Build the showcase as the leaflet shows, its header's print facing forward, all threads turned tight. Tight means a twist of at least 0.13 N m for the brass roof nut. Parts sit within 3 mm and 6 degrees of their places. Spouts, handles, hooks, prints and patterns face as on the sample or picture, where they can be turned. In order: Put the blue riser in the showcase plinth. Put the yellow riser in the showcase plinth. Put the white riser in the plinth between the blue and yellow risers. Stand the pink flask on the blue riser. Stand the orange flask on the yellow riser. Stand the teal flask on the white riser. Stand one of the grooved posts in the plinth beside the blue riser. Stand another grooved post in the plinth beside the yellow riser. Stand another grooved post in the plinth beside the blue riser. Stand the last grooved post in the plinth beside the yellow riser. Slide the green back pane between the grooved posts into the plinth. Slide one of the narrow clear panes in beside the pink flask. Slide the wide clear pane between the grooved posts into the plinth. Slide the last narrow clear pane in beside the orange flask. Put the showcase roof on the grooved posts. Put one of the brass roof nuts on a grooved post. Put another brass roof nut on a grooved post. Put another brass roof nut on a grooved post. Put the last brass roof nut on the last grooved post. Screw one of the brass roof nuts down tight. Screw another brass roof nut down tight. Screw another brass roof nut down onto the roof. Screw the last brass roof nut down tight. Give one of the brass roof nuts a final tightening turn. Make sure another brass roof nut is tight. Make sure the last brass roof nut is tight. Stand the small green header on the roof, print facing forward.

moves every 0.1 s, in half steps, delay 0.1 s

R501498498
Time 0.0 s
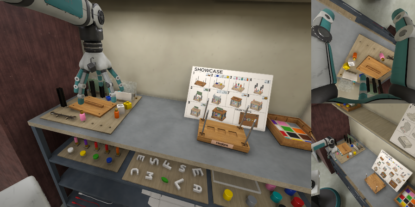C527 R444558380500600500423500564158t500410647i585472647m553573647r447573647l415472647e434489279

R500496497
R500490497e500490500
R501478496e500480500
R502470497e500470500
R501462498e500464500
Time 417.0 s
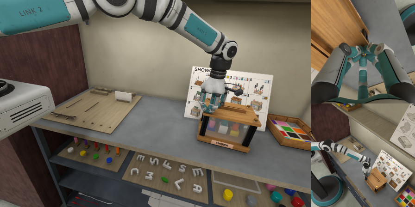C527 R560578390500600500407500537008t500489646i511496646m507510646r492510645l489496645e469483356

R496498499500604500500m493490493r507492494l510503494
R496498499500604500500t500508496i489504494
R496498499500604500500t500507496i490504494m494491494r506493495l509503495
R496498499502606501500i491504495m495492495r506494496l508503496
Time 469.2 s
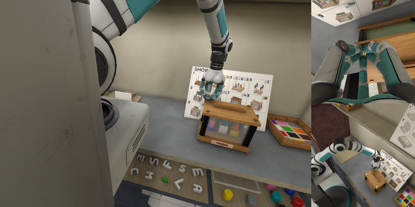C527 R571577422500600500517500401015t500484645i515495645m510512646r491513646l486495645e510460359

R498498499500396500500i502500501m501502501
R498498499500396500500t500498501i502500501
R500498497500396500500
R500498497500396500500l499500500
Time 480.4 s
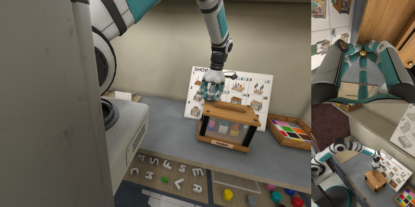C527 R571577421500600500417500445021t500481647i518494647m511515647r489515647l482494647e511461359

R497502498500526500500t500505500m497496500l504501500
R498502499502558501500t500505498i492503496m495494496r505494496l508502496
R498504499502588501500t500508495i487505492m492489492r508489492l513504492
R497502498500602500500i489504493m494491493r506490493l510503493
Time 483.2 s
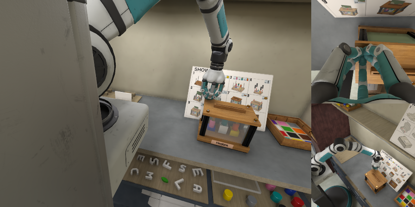C527 R571577421500600500534500406001t500492643i509497644m506507644r494506644l491497644e511461359

R498508499502604501500t500499501i496502498m497497498r503497498l505502498
R500506497502604501500t500502499l506502497
R500506497500578500500l504500498
R500506497500536500500
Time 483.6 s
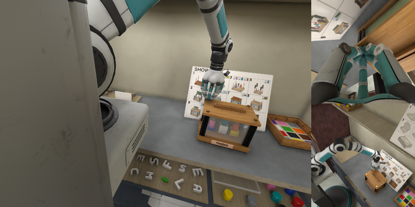C527 R571577421500600501458501409005t500490644i510496645m507509645r494508645l491497645e511461359

Rl504501498
Ri495501497m497497498r503497498
hold
R500506497500498500500t500501500i498500499m498499499r501499499l502500499
R500504497500494500500t500501500i499500500m499500500r500499500l501500500
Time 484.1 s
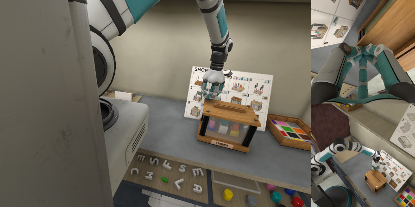C527 R571577421500600501444501417004t500489645i510497645m507508645r494508644l491497645e510461359

R500502497500488500500t500500499i500499500m500501500r500501500l500499500
R498500496500480500500t500499499i501500500m501501500r499501500l499499500
R498498496500454500500m501501500
R500498497500422500500t500498500i502499500m501502500r499502500l498499500
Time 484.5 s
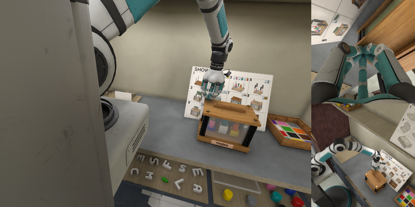C527 R571577421500600500455500411007t500488645i512497646m508509645r493509645l489497645e510460359

R498498499500402500500t500496501i505498500m503504501r497505501l495498501
R498498499500396500500t500495501m503504501r497505501l495498501
R498498499500396500500t500496501m502504501l495498501
R500498497500396500500i503499501r498503501l497499501
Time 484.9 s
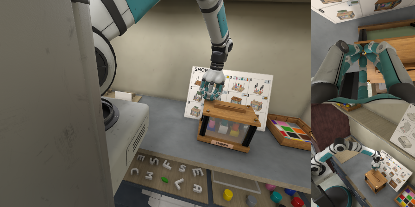C527 R571577421500600500526500403017t500483646i516495646m510513646r490513645l485495646e510460359

R500498497500394500500t500499501
R500498497501394498500
R498498499501396498500m501501500l499500500
R498498499500396500500
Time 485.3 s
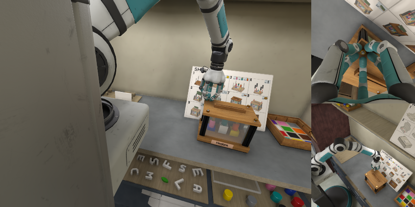C527 R571577421500600501587500450020t500482647i518494647m510515646r489515646l483494647e510460359

R497498498500396500500
R500498497500396500500
R500498497498396499500
R498500499498396499500
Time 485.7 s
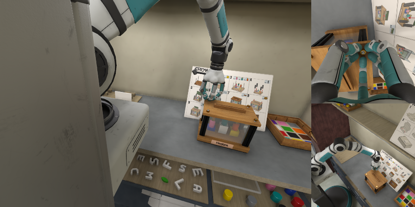C527 R571577421500600501597500526021t500482647i518494647m511516646r489515646l482494646e510460359

R498498499500396500500
R498498499500396500500
R500498497500396500500
R497498498500394500500
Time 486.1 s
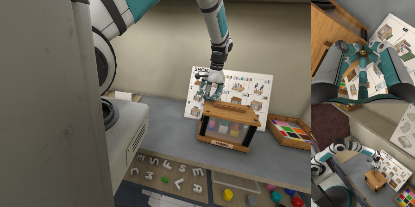C527 R571577421500600500558499581021t500482647i518494647m511516646r489515646l482494646e510460359

R498498499500394500500
R498498499498396499500
R500498497498396499500
R498498499500396500500
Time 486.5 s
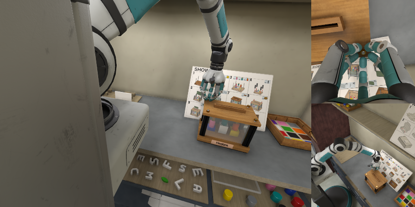C527 R571577421500600500474500597021t500482647i518494647m511516646r489515646l482494646e510460359

R500498497500396500500
R500498497500396500500
R498498499500396500500
R498498499500396500500
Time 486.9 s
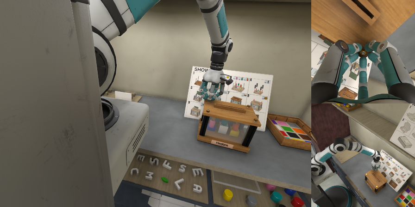C527 R571577421500600500413500550021t500482647i518494647m511516646r489515646l482494646e510460359

R498498499500396500500
R498498499500396500500
R500498497500396500500
R500498497501408498500
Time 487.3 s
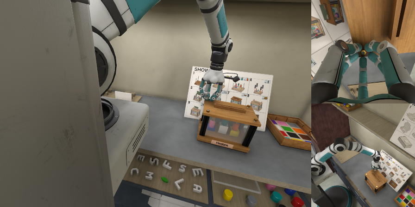C527 R571577421500600500403500474021t500482647i518494647m511516646r489515646l482494646e510461359

R498498499501448498500
R497498498500484500500
hold
R500498497500500500500
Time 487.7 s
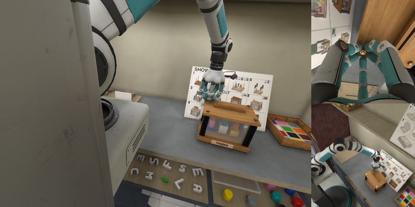C527 R571577421500600500417500444021t500482647i518494647m511516646r489515646l482494646e510460359

hold
Rt500503500i498501500m499499500r501499500l502501500
R498502499500504500500t500505500i495501500m498496500r503497500l504501500
R498506499500508500500t500505500l504501500
R498504499500516500500i495501500m497496500r503497500l505501500
R498502499500532500500t500502499i497501499m498498499r501498499l503501499
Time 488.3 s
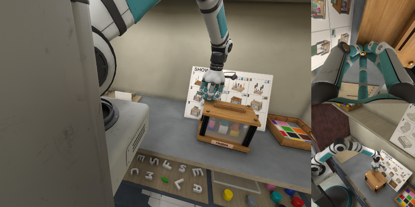C527 R571577421500600500416500446015t500486647i514495647m510513646r491513646l485495647e511461359

R497502498500566500500t500508496i489504494m493491494r506491494l511504494
R497502498502592501500t500513492i483506488m490486489r510486489l516505489
R497502498502604501500t500511494i486505491m491489492r508489492l513504492
R497502498500606500500t500508495i488505492m493491493r506491494l510503493
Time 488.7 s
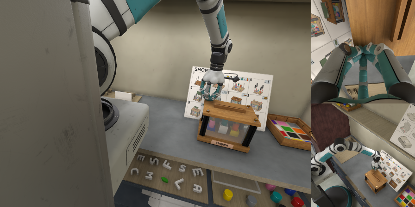C527 R571578421501600500402501478009t500488646i511496646m508510645r493510645l488497645e511461359

R497506498499606502500t500503498i494502496m496496497r503496497l505501497
R498506499499606502500t500503498i493502496m496495496r503495497l506501496
R498506499500606500500t500505497i491503495m495494496r504494496l507502496
R498506499500606500500i490503494m495493495r504493495l508502495
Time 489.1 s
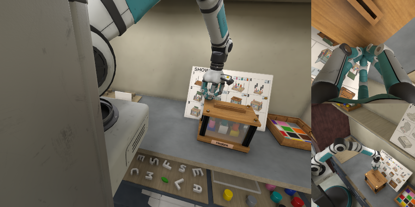C527 R571577421500600500416500554002t500491644i509498644m506508643r495508643l492497643e511461359

R498506499502606501500t500506497i489504493m494493494r505492495l510503494
R500506497502606501500
R500506497500606500500l510502494
R498506499500606500500t500505497i489503494m495493495
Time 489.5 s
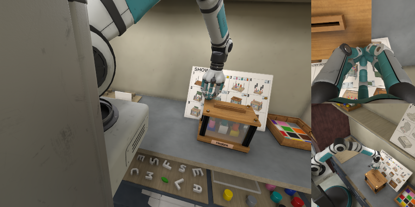C527 R571577421500600500488500599001t500492644i509497644m506507643r495508643l491499643e511461359

R498506499500604500500t500497502i501499501m501502502r498501502l499498502
R497506498500604500500t500501500i495501498m498498499r501497499l504500499
R497506498500606500500t500504498i492501495m495495496r503494496l508501495
R497506498500606500500t500501500i495500498m497498498r502497498l505500497
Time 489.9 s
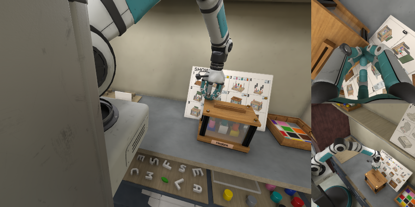C527 R571577421500600500561500579004t500491644i511498645m507508645r494509645l489498645e511461359

R500506497502606501500t500501500i496501498m497497498r502496498
R500506497503606500500
R498506496500606500500l505500498
R497508498500606500500
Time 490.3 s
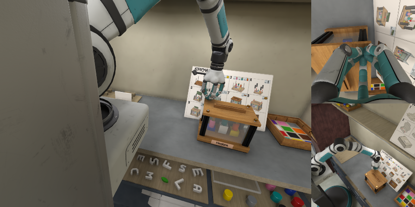C527 R571577421500600500599500512002t500492644i510498645m505508644r495508644l489498644e511461359

R498508499500606500500
R498506499500606500500
R498506499500606500500
R498506499500606500500
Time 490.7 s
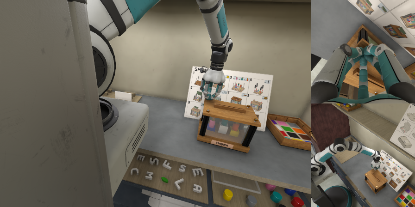C527 R571577421500600500579500438002t500492644i511498645m506508644r495509644l489498645e511461359

R498506499500606500500
R500506497500606500500l504500498
R500506497501606498500m499498499r501497499
R500506497501606498500r501498499
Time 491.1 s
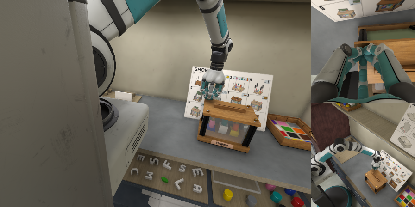C527 R571577421500600500512500401003t500491644i511497645m505508644r495508644l490498644e511461359

R500506497500602500500i495501498l503500499
R500506497500570500500l502500499
R500506497500530500500
Rt500501499
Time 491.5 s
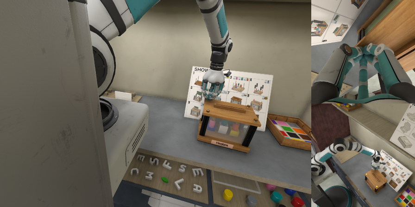C527 R571577421500600500447500415003t500491645i511497646m505509644r495508644l491497644e510461359

Rt500501500i496500498m499499499
Ri497500499r501499500l501500500
R500506497500498500500i499500499m499499500
R500504497500494500500t500500499i500501500m499500500r500501500l499500500
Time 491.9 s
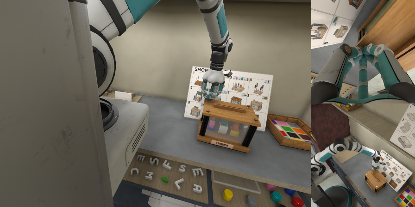C527 R571577421500600500444500417004t500491645i511498646m507508645r494508644l491497644e511461359

R500500497500486500500t500499500i501500500m499500500
R500498497500478500500t500498500m500501499r499501500l498500500
R500498497500450500500t500497500i501499499m501502499r499502500l497499500
R498496496500416500500t500495501i503499500m502503500r498504501l495498501
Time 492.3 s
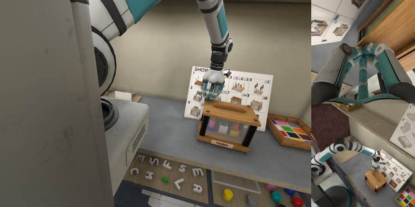C527 R571577421500600500453500412006t500490645i513497646m508509645r493509645l490497644e510461359

R498496496500400500500t500494501i504498500m503504501r497505501l494498502
R498498499500396500500t500494501l495498502
R498500499500396500500i503498500m502503501r497503501
R498498499500396500500i502499501m501502501l498499501
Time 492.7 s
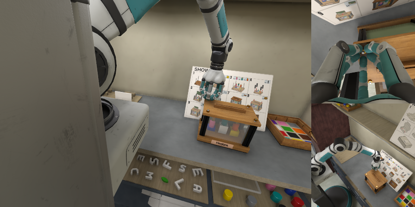C527 R571577421500600500520500402017t500483646i516495646m510513646r491514645l485495645e510460359

R500496497500396500500l498499501
R500498497500394500500
R498498499500394500500
R498498499500396500500
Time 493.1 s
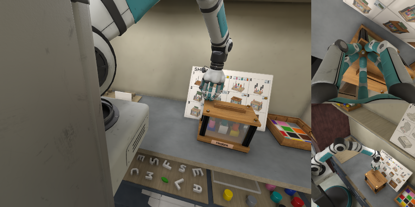C527 R571577421500600500578500437021t500481646i518494647m511515646r489515646l483494646e510460359

R498498499500396500500
R500500497500396500500
R500498497500396500500
R498498499500396500500
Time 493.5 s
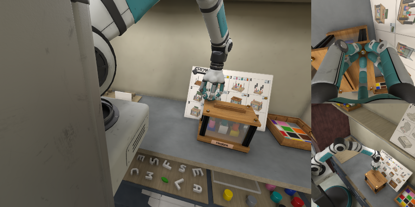C527 R571577421501600500598499520021t500481646i518494647m511515646r489515646l482494647e510460359

R498498499500396500500
R498498499500396500500
R500498497500396500500
R500498497500396500500
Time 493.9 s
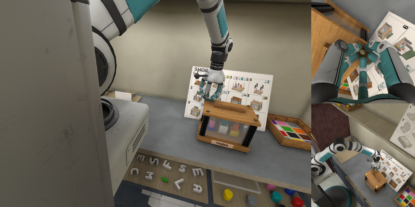C527 R571577421500600500555499583021t500481646i518494647m511515646r489515646l482494647e510460359

R498498499500396500500
R498498499498394499500
R498498499498394499500
R498498499500396500500
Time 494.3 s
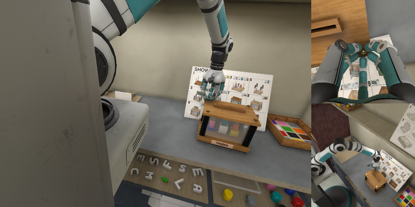C527 R571577421500600500480500598021t500481646i518494647m511515646r489515646l482494647e510460359

R498498499500396500500
R500498497500396500500
R498498496500396500500
R500498497500396500500
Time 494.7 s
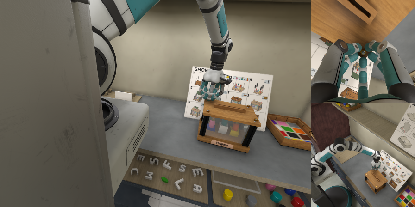C527 R571577421500600500422500563021t500481646i518494647m511515646r489515646l482494647e510460359

R498498499500396500500
R498498499500396500500
R498498499500396500500
R498498499500414500500
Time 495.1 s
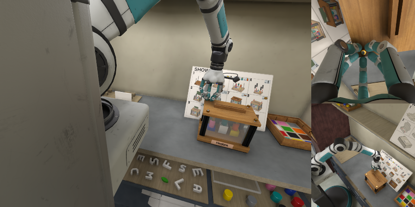C527 R571577421500600500402500480021t500481646i518494647m511515646r489515646l482494647e510461359

R498498499500456500500
hold
hold
R498502496501504498500t500501500i498501499m499499500l501501500
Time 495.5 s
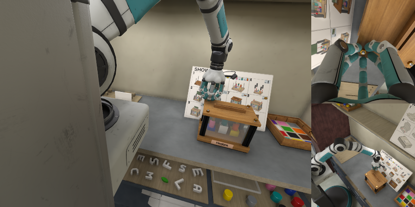C527 R571577421500600500417500444021t500481646i518494647m511515646r489515646l482494647e510461359

R498506496501506498500t500504500i495502499m497497500r502497500l504502500
R500506497500514500500i495502500m497496500r502497501l505502500
R498504499502528501500t500504500i495501500m497496500l505501500
R500504497502560501500t500500501i499500500m500499500r500499500l501500500
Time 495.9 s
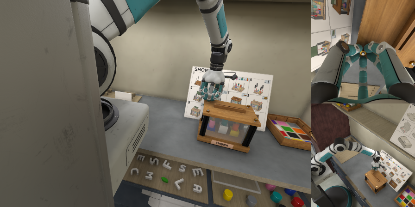C527 R571577421501600500414501448016t500484646i515496647m509513646r490513646l485496647e510461359

R498504496500590500500t500504498i493502496m496494496r504494496l507502496
R497504498499604502500t500505497m495495496r504494496l507502496
R497502498499606502500i493503496m495495496l507502496
R500502497500608500500
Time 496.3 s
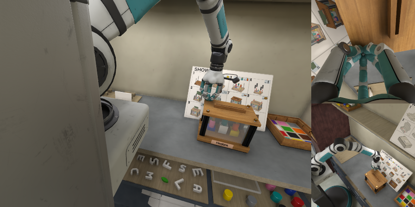C527 R571578421500600500400500504009t500487645i511496645m508509645r493511645l488497645e511461359

R498502499500608500500
R497502498500608500500t500503499l506501497
R498502499500608500500m496496498r502495498
R498502499500608500500
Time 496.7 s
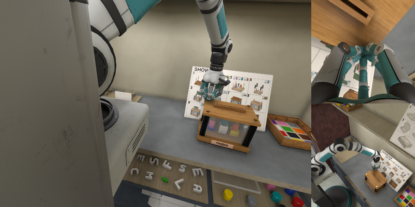C527 R571578421500600500433500574008t500488645i511496645m508509645r493511645l488497645e511461359

R500502497502608501500
R500502497502608501500
R500502497500608500500
R498502499500608500500
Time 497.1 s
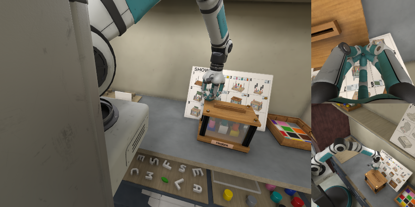C527 R571578421500600501507499600008t500488645i511496645m508509646r493510645l489497645e511461359

R498502499500606500500m496496497
R500502497500606500500
R500502497502608501500
R500502497502608501500
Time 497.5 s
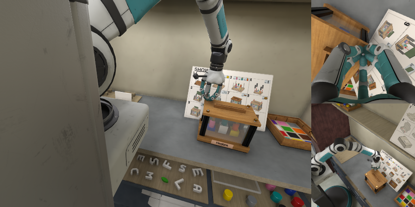C527 R571578421500600500576500565008t500488646i511496645m508509645r493510645l489497645e511461359

R500502497500600500500
R498502499500564500500
R498502499500524500500
hold
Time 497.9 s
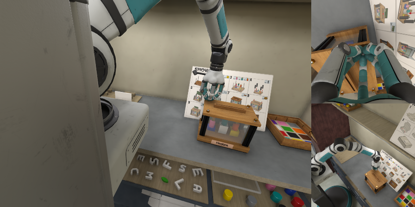C527 R571578421500600500600500507008t500488646i511496645m507509645r493510645l489497645e511461359

hold
R500500497500498500500t500502499i496502498m497497498r502497498l504500498
R500498497500494500500t500501499i499501499m499499499r501499499l501500499
R500494497500486500500t500499500i501500500m500501500r500501500l499500500
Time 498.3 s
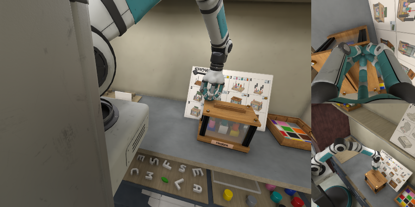C527 R571578421500600500600500504008t500487646i511496645m507509645r493510645l489497645e511461359

R500492497500474500500r499501500
R500494497500444500500t500499500i501500500m501501500r499501500l499500500
R498496499500414500500t500496501i505499501m503504501r497503501l496498501
R498498499500400500500t500495501m503504501r497504501l495498501
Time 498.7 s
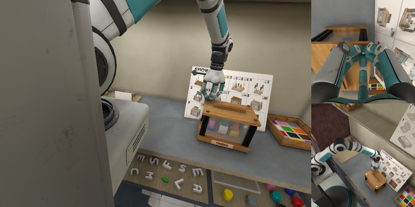C527 R571577421500600500594500535011t500486646i512496646m508510646r492511645l487496645e511461359

R498498499500398500500m502504501
R497498498500400500500i503499500
R497498498500400500500
R498498499500398500500m501501500
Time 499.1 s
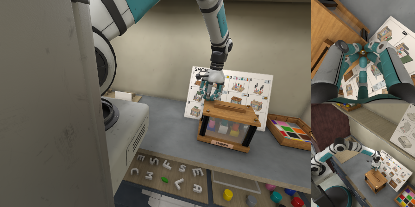C527 R571577421500600500544500590020t500482647i517494646m510515647r489515646l483494646e510460359

R500498497500398500500
R500498497500398500500
R500498497500398500500
R498498499500400500500
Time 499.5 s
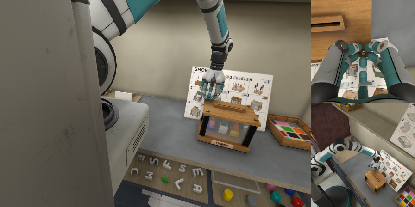C527 R571577421500600500478500598021t500481647i518494646m511515647r489515646l483494646e510460359

R498498499500406500500
R498498499500440500500
hold
hold
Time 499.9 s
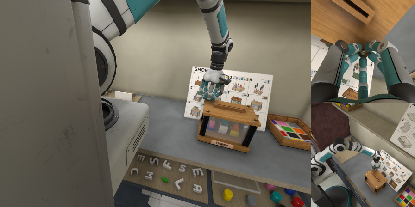C527 R571577421500600500424500565021t500481647i518494646m511515647r489515646l483494646e510460359

hold
R498502499501504498500t500504500i498501500m498497500r502497500l503501500
R498506499501506498500t500505500i496501500m497496500r503496500l504501500
R498506499500514500500t500505500m497496500l504501500
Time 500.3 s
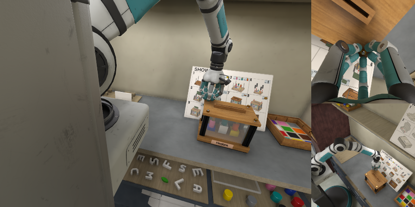C527 R571577421501600500425500566018t500483647i517494646m511514647r490514647l484495647e510460359

R497504498500522500500t500504500i496501500m497496500r502496500l504501500
R498504496500528500500t500501500m499499500r500499500l501501500
R498504496499532502500t500505497i494502496m495494496r504494496l507502496
R497508498499536502500
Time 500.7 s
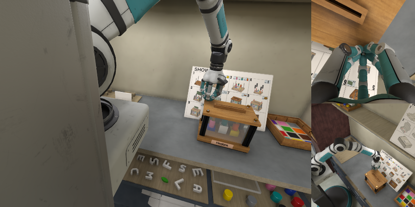C527 R571577421501600500437500578010t500487647i513496646m508510647r492511647l487496647e510461359

R498512499500538500500t500506497i494502496m495494496r505494496l507502496
R497514498502538501500t500505498i495502498r504494497
R497516498502542501500l505502498
R497518498500566500500
